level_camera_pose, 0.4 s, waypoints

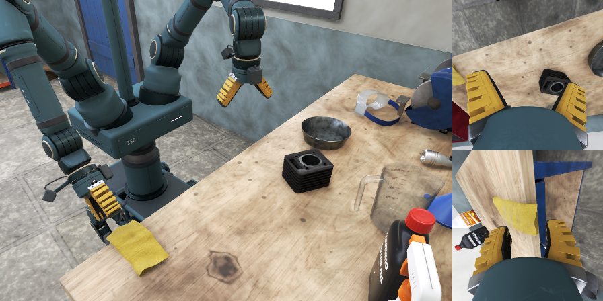R -278 573 547, 53 72 -45, -55 69 47, 54. L 51 391 777, 0 100 0, 91 0 41, 87. Camera 1517, 0 58 82, 100 -1 0
R431643387553572455445569547054 L513598444500600500591500541087

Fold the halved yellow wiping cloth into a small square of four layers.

R429646388560561448453579540053
